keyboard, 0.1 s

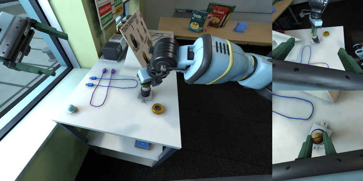R 49 345 350, -16 91 39, 92 -1 39, 26. L -225 152 276, 90 42 8, -12 43 -89, 110. Base. Camera 429, 0 75 66, 100 0 0

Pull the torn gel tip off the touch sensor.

R> r7 x26
